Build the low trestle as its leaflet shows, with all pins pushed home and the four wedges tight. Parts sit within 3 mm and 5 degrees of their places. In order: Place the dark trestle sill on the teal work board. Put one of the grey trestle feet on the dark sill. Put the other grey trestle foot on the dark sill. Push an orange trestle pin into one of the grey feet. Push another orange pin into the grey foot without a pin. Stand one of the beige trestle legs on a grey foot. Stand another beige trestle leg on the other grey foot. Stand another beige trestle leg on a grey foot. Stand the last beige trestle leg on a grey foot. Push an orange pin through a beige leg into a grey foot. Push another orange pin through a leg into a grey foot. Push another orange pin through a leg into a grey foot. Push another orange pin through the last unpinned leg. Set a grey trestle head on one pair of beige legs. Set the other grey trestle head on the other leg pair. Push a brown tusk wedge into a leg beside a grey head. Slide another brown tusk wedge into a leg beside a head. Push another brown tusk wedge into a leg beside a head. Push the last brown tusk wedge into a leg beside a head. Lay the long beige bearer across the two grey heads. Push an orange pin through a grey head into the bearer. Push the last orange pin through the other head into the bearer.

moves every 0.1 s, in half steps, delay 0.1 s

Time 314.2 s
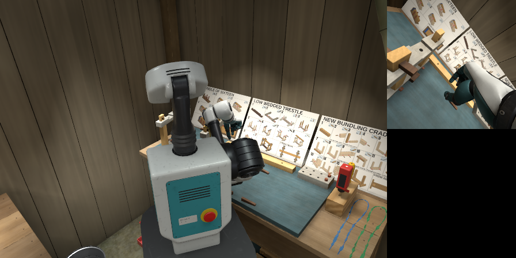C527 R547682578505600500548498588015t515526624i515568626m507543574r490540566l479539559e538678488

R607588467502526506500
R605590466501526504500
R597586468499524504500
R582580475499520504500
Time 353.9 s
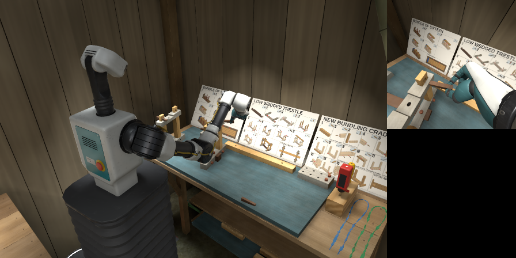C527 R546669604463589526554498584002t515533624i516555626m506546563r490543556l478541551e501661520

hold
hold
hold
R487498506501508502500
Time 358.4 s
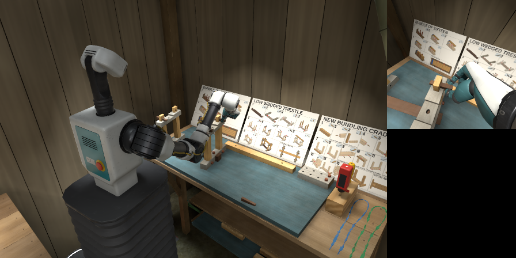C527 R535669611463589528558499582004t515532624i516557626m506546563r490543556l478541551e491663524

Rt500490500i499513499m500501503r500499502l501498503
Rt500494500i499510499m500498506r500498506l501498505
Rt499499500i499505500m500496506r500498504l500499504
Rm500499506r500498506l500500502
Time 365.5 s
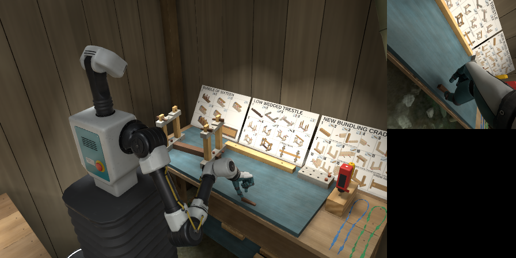C527 R549715511521597485557500582015t515526624i515568626m507543574r490540566l479539559e486686432

hold
hold
R501520504
R502542506
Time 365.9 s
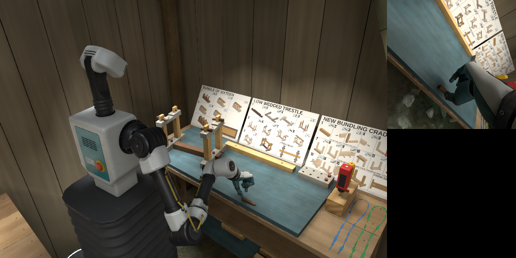C527 R549716512521597485557500582015t515526624i515568626m507543574r490540566l479539559e485687433

R499546504500502500500
R499534502
R499518502
hold
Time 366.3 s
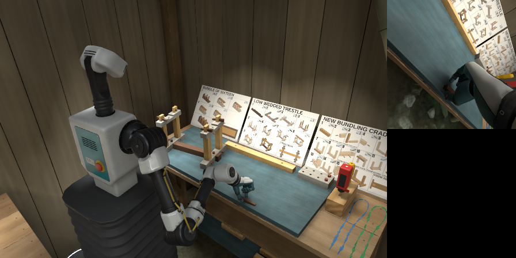C527 R549724512521597485558500581015t515526624i515568626m507543574r490540566l479539559e481690435

hold
hold
Rt500505500i500494500
hold
Rt500504500i500494500
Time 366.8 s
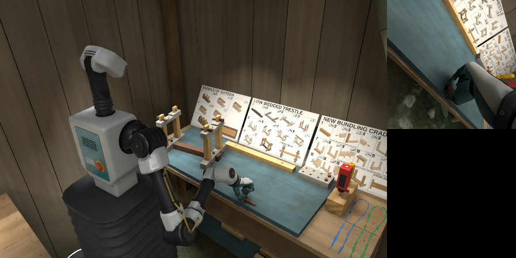C527 R549724512521597485558500581009t515529624i515564626m507543574r490540566l479539559e481690435

Rt500504500i501494500
Ri501494500
Rt500504500i501493500
Rt500504500i501493499
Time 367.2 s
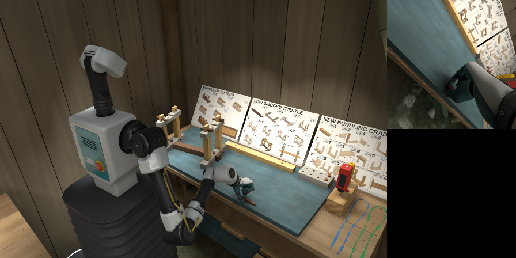C527 R549724512521597485558500581003t515533624i516558626m507543574r490540566l479539559e481690435

Rt500502499i500495498
Rt501508497i502491496m500500499r500500499l500500499
Rt501513496i502488495m500500497r500500497l500500497
Rt501509498i501493498
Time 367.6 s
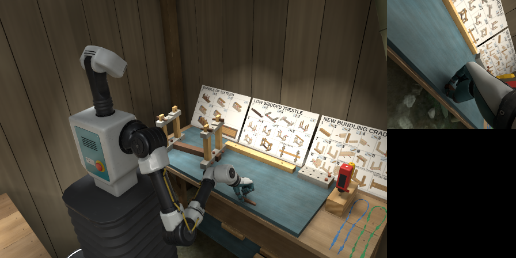C527 R549724512521597485558500581001t515533624i516555625m507543573r490540565l479540558e481690435

Rt501506498i501495498m500500497r500500497l501500498
Ri501494498m500500497r500500497l501501498
Rm500500497l500500498
Rm500500497r500501497l500500498
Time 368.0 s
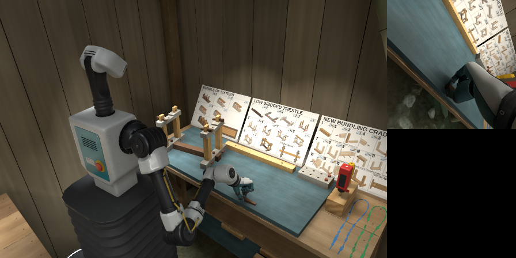C527 R549724512521597485558500581002t515533624i516556625m507543569r490540561l479540555e481690435

hold
R499490502m500501498l500501498
R499478502
R501450502r499501499
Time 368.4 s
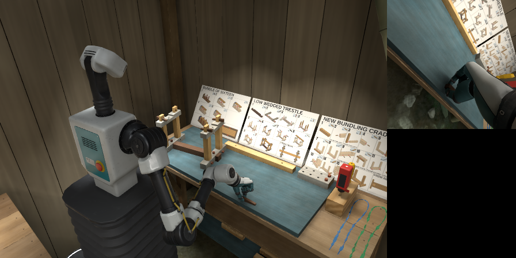C527 R549722512521597485558500581002t515533624i516556625m507544566r490541559l479541553e482689435

R505424503
R522396512500506500500
R542380521500512500500
R557372531502516499500t501507498i501493498m500500499
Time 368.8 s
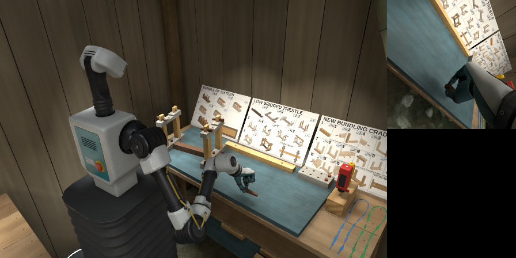C527 R553704514521597485561499579002t515533624i516556625m507544566r490542558l478541553e495685436

R562374531502516499500t501506499i501494499
R564374533501518498500i501494498
R566376532499518498500
R571380539501522498500
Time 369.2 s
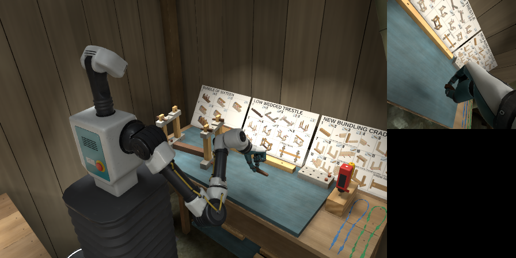C527 R566680520520597484570498571002t515533624i516556626m507545565r490542558l478541553e511679452

R579390545502524499500
R587418559504530499500t501508498i501493498r500501499
R593448572504534499500t501510497i501491497m500500499
R583478579502536501500t502511497i502490497m500500498r500501498l500501499
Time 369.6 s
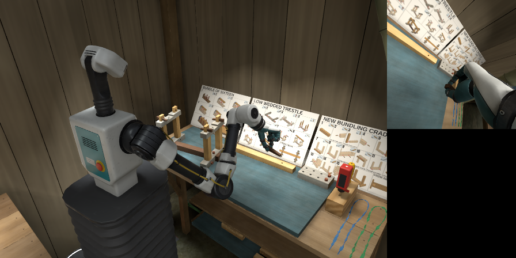C527 R583664530515597483583497556002t515534624i516556626m507545565r490542558l478541552e517672484

R565492576502532501500t502512497i502488496
R543498564502524499500t502513496i502487495
R525498549501518498500t502514495i502486494
R510498526
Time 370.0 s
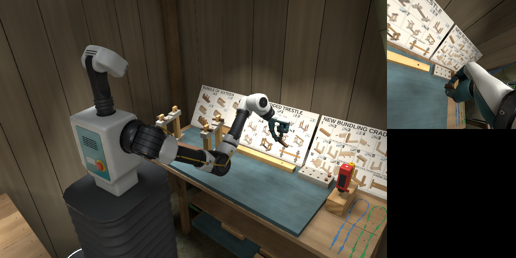C527 R594663543510598481591498541001t515534624i516556625m507545563r490543556l478542551e516662502

R501500510499504498500
Rt501509497i501491497m500501499l500500499
Rt501505499i501494499
Ri501494498m500500501r500500501l501500501
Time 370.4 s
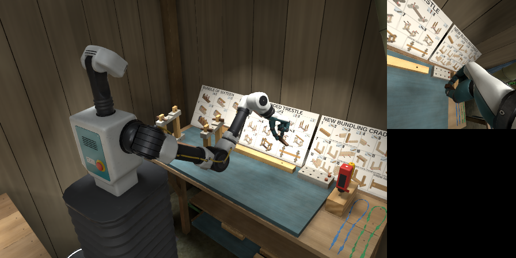C527 R594663544510598481592498539002t515534624i516556626m507545563r490543556l478542551e516662504

Rl501499501
Rm500499502l501499501
R495496497
hold
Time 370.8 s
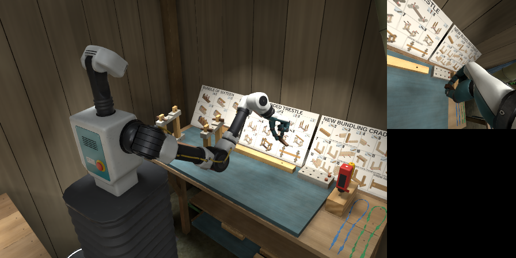C527 R594663545511598481592498539002t515533624i516556625m507544565r490543557l479541552e516662504

hold
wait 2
B500500505
B501501515
B501502526
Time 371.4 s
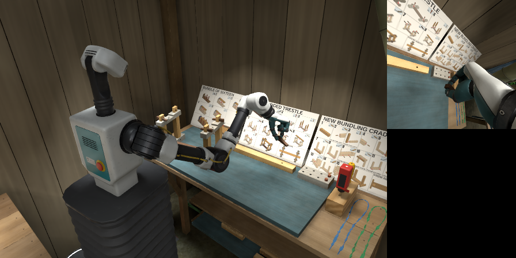C527 R593663546511598481592498540002t515533624i516556625m507544565r490543557l479541552e515662506

B501503536
B501503546
B502504556
B502505563
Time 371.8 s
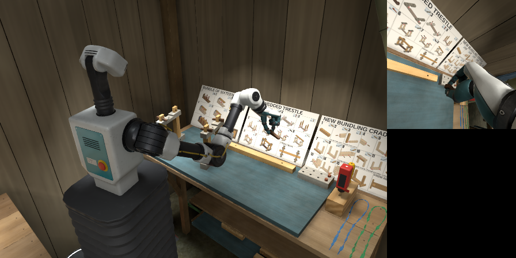C527 R584663568513598482586498551002t515533624i516556625m507544565r490543557l479541552e511662520

B502505569
B502505573
B503505577
B503506580
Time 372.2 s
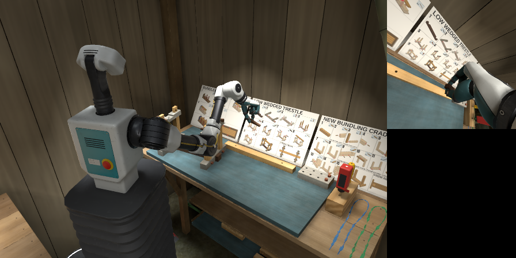C527 R563663602516598485574498568002t515533624i516556625m507544565r490543557l479541552e501662540

B502506581
B502505578
B502505576
B502505572
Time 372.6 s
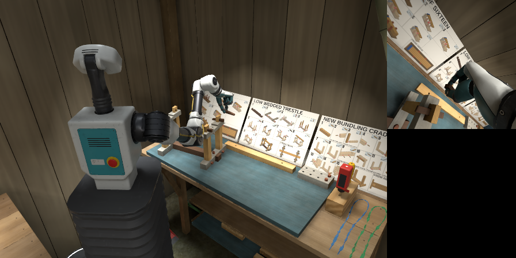C527 R530663635519598490555498583002t515533624i516556625m507544565r490543557l479541552e485662560

Rt501507498i501495499r500500501l500500501 B502505565
B502504558
B502504552
B501503543
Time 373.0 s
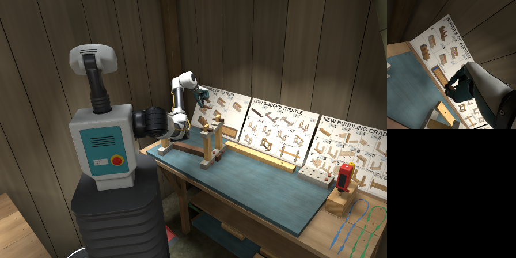C527 R499663655521598494538498592002t515534624i516557626m507544565r490542558l478541553e470662572

B501502532
B501501520
B500501510
hold
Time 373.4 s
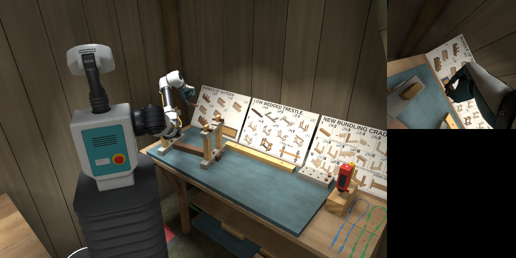C527 R484663662522598495530498595002t515534624i516557626m507544565r490542558l478541553e464662576

hold
hold
hold
R485496519501506502500
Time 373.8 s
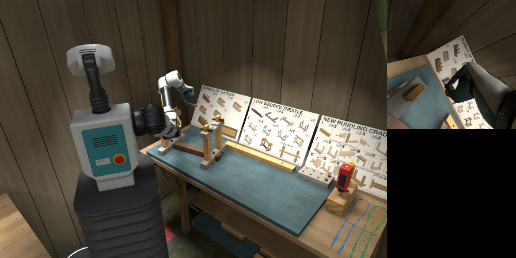C527 R484663662521598496530498595002t515534624i516557626m507544565r490542558l478541553e464662576

R468496539499514502500
R436496557499522502500
R410496561499526502500t501507498i501492497
R385494548500524500500t501509497i501490496m500500499r500500499l500500499
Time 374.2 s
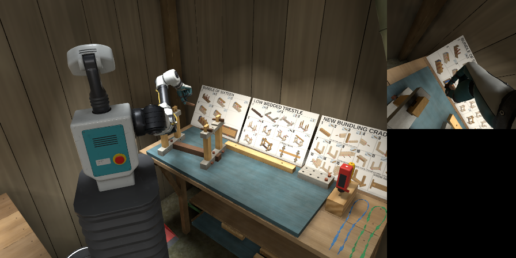C527 R476664670519598492540500592002t515534624i516557626m507544565r490542558l478541553e452652582

R371492523499522498500t501510497i501489496r500500498
R369496488502518493500t501509497i501491497m500501498l500501499
R383500460503514491500t501508498i501493498
R423512454502508493500t501509497i501491497r500501499
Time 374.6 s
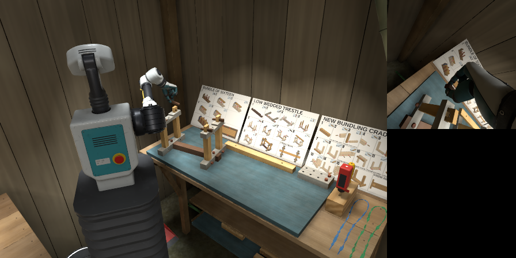C527 R451663673520597490553498585002t515534624i516556626m507545563r490542557l478542552e435646582

R467522466501504496500t501510497i502489496
R496522480t501512497i502488496l501500499
R505516490t501507498i501493497
R503506495t501506498i501494498m500499501l501500500
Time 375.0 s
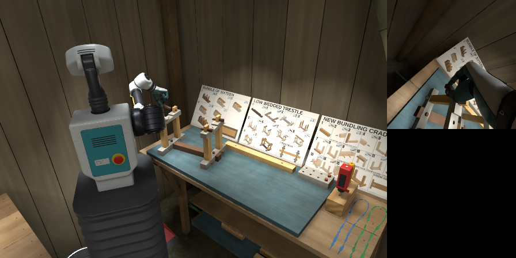C527 R445667667522597490555496583002t515534624i516556626m507545563r490543556l478542551e432651578

Rr500499501l500499501
Rm500499502
hold
hold
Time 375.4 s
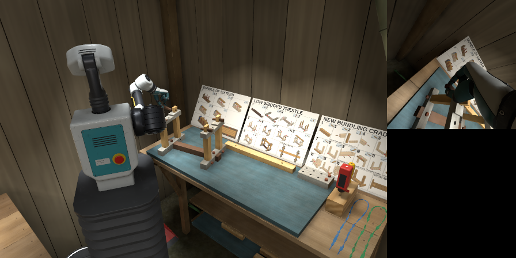C527 R445668667522597489555496584001t515534624i516557626m507544564r490542557l478541552e432652578

hold
hold
R510498491500494500500
R516498483502488499500
R514498483
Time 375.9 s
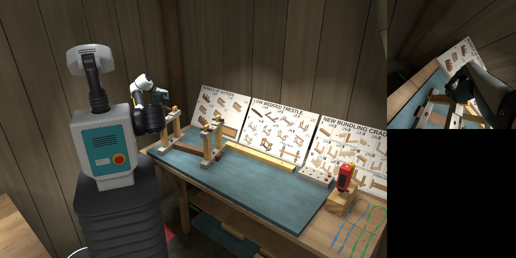C527 R447668666523597490553496585001t515534624i516557626m507544565r490542557l478541552e433654577

R505498490
hold
hold
hold
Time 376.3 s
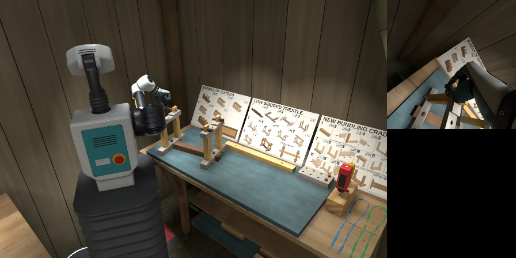C527 R448669665523597491550496586001t515534624i516557626m507544565r490542557l478541552e434656576

hold
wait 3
R499496496500498500500
hold
R504496493500498500500
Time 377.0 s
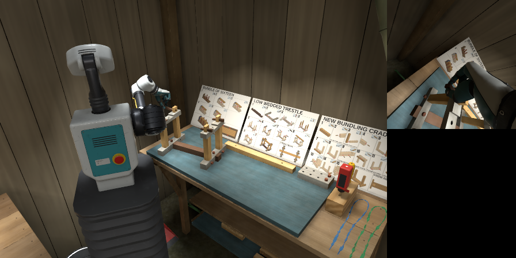C527 R448669665523597491550496587001t515534624i516557626m507544565r490542557l478541552e434656576

R508496491
R509498489
R509498489
R510498491
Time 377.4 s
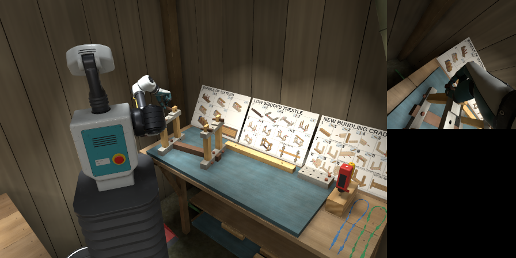C527 R450669664523597492549496587001t515534624i516557626m507544565r490542557l478541552e435658575

R510496491
R508496491
R508496491
R510498491
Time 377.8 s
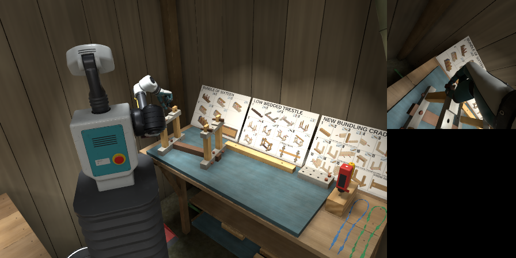C527 R452669663523597492549496587001t515534624i516557626m507544565r490542557l478541552e436659575

R509498489
R509498489
R510498491
R510496491
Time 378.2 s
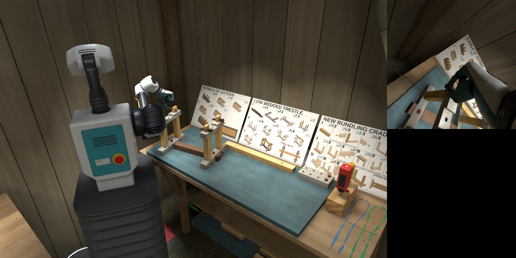C527 R454669661523597491549496587001t515534624i516557626m507544565r490542557l478541552e437661574

R508496491
R506496492
hold
Rt500505499r500500501l501500501
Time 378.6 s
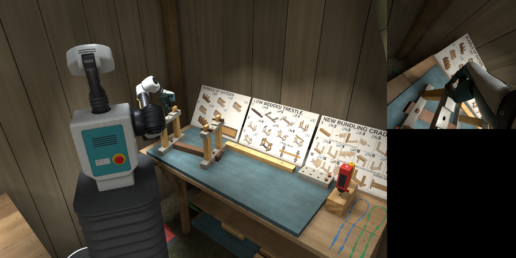C527 R456669660523597492549496587001t515534624i516557626m507544565r490542557l478541552e438662574

hold
hold
hold
hold
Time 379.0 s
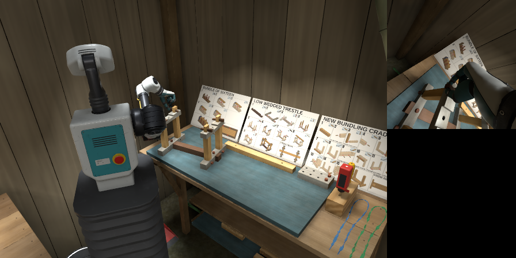C527 R456669660523597491549496587002t515533624i516556626m507544565r490542558l479541553e438662574

Rt500504499i500496499
Rt500501500i500499500
Rt500499500i500501500
Rt500496500i500503500
Rt500495500i499506500
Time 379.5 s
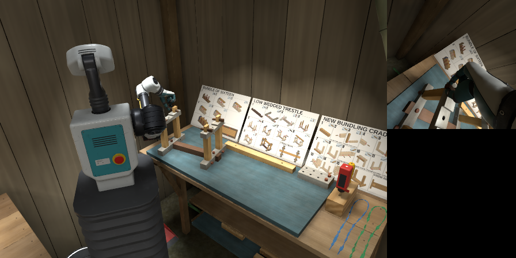C527 R456669660523597491549496587005t515532624i516558626m507544565r490542558l479541553e438662574

Rt500492500i499511499m500499503r500498503l500499503
Rt500496500i499508499m500498504r500498504l500499504
Rm499500507r500498504
Ri500501500r500499503l500500503
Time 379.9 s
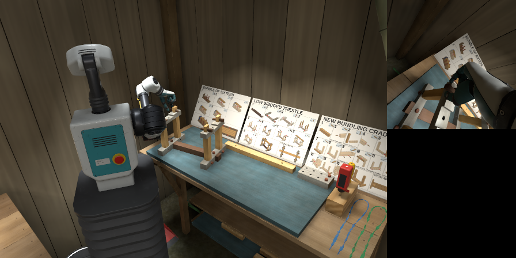C527 R456669660523597491549496587015t515526624i515568625m507543570r490540562l478540556e438662574

Rr500500502
Rm500500502r500500502l500500502
Rm500500502r500500502
hold
Rr500501501l501499501
R494496500501492502500
R485496505502480506500
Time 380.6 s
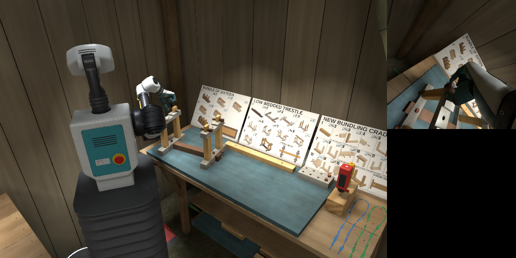C527 R456669660523597491549496587015t515526624i515568625m506543574r490540566l479539559e439662574

R476496510502464512500
R469496514503448518500
R472494517502440520500
R479494519503438522500
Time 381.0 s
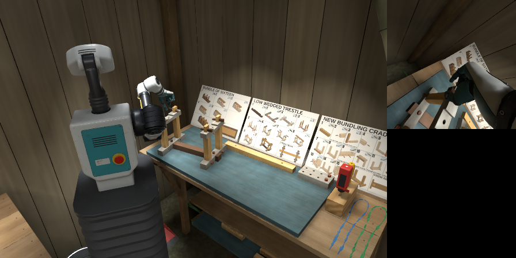C527 R451669663516599498524498597015t515526624i515568625m506543574r490540566l479539560e442664573

R489494518504442520500
R496496516504446520500
R500496515503454516500
R503494510502464514500
